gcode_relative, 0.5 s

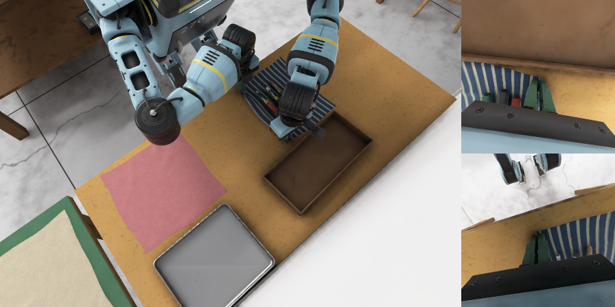R 338 -37 13, 1 2 -100, 7 100 2, 3. L 569 -50 13, -1 3 -100, -7 -100 -3, 7. Base. Camera 784 -405 796, -33 22 -92, 63 77 -4

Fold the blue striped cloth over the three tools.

T1 G91 G1 X0.8 Y11.3 Z10.7 A-0.4 B0.0 C0.0 S4.5
T2 G91 G1 X0.8 Y11.3 Z9.6 A-0.4 B0.0 C0.0 S5.2
